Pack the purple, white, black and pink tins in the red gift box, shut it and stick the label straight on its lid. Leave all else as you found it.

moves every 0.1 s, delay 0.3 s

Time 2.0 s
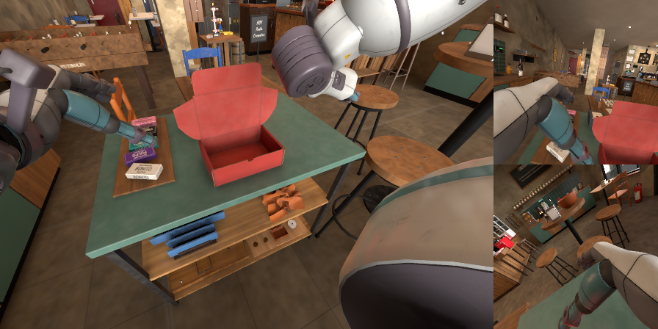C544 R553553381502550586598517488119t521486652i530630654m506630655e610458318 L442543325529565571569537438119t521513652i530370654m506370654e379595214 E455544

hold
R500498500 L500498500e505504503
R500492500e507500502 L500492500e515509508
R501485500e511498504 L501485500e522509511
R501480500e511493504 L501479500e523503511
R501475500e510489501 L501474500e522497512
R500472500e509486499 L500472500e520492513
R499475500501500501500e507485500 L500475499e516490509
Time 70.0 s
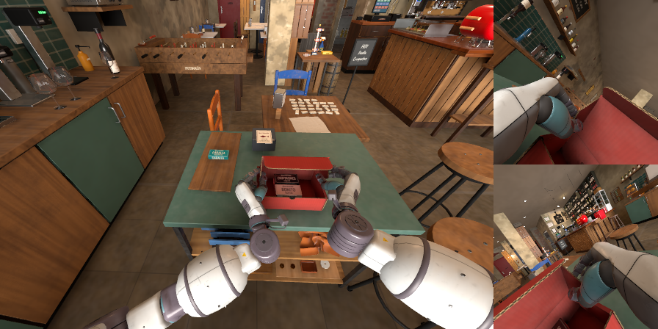C543 R568619363469539587589481540022t522538653i530584656m506578654e645602229 L510623367538506592587530462000t524454654i526433656m509444579e416653256 E515542

R513490474496496495500t500490500i500508500m500510500e521472477
R513483483493493491500t500489500i500510500m500510500
R512478493491490489500i500508500m500507500
R512474498491489488500m500504500
R511474498491489488500
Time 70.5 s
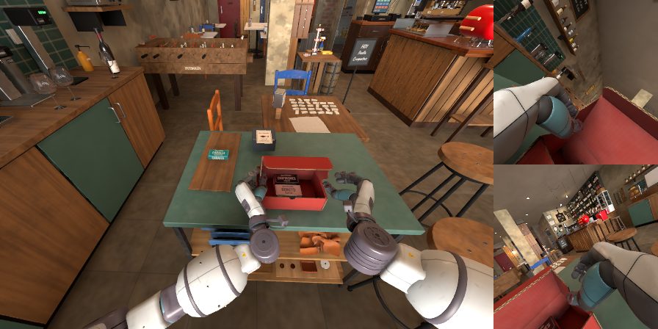C543 R573617351468544584587478545034t521530653i530585655m506586654e652595221 L510623367538506592587530462000t523454654i526433656m509444579e416653256 E515542

R510475499491490488500e514462494
R507475500491490488500
R501476501490489488500
R495477502490489487500 Lt494489496
R489477505491490487500
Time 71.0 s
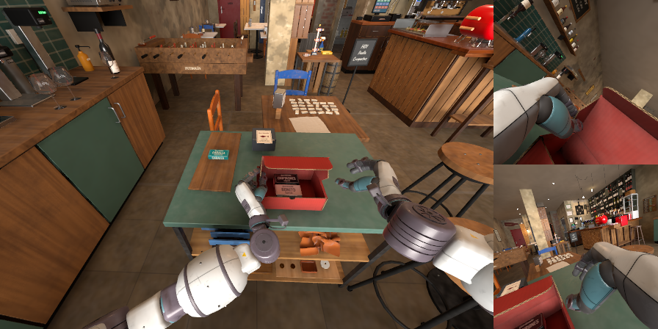C543 R579604349466564569570469564046t521525653i530591655m506591654e661575215 L510623367538505592587530462000t523454654i526433656m509444579e416653256 E515542

R483478507491490488500
R477479508491490488500e496484533
R473480509491489488500
R472480509491489488500
R472481510490490488500
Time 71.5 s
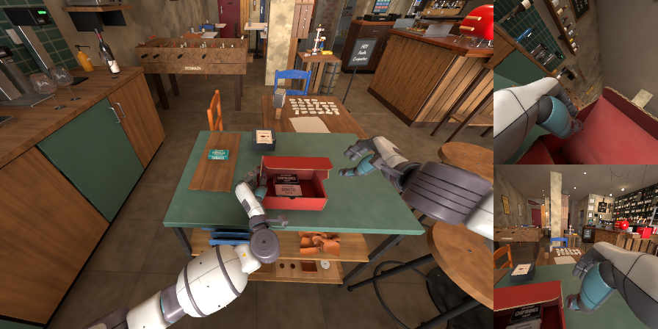C543 R574593351471582550549467581046t521525653i530591655m506591654e662564222 L510623367538506592588530462000t523454653i526433656m509444579e416653256 E515542

R470483510490490488500
R465487511491490488500e481483550
R459495512491490488500e476484554
R454502513491490488500e471488556
R453510512492491489500e467494553
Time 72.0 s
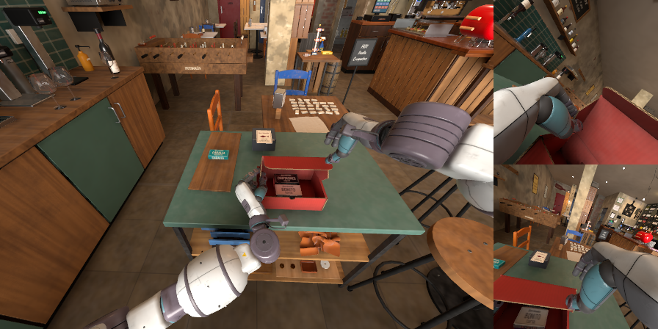C543 R558584354483594530525474593046t521525653i530591655m506591654e657556244 L510623367538506592588530462000t523454653i526433656m509444579e416653256 E515542

R457514511494493491500e467498546
R467513508496495494500e475500533
R478509505497497496500e483500522
R490504503
hold
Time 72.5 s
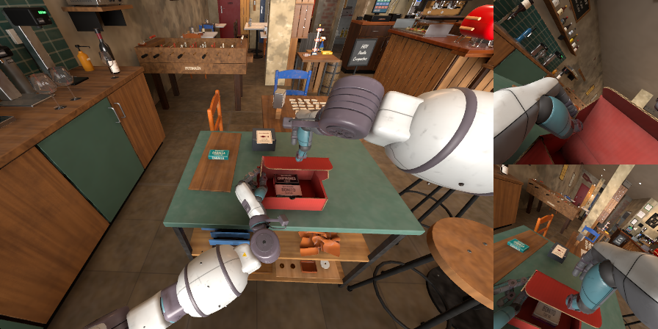C543 R536588359499599515505485599046t521525653i530591655m506591654e641551271 L511623367538506592588530462000t523454653i526433656m509444579e417653256 E515542

hold
R500501500
R500507499501500500500
R500515499502500500500
R501518501503500500500
